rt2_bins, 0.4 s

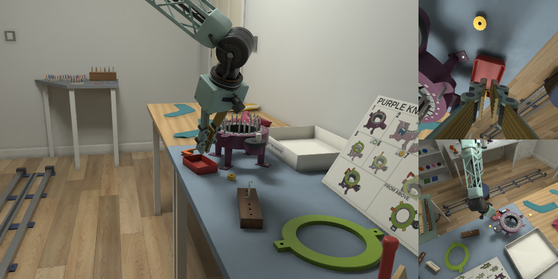R 965 -167 851, -12 44 -89, -94 -35 -5, 8. Camera 707 -1201 1177, 25 93 -28, 97 -25 2

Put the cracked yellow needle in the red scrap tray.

0 130 125 119 129 136 116 255
